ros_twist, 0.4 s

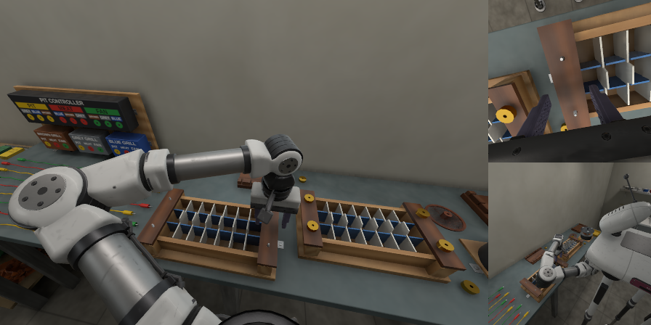R 554 0 970, 0 0 -100, -3 100 0, 60. Base. Camera 254 16 1409, 77 15 -63, 19 -98 0

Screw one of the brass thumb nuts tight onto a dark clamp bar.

twist: {linear: {x: 0.176, y: -0.049, z: 0.033}, angular: {x: 0.00, y: 0.00, z: 0.53}}
gripper: {position: 0.060}
cmd_vel: {linear: {x: 0.000, y: 0.000}, angular: {z: 0.000}}
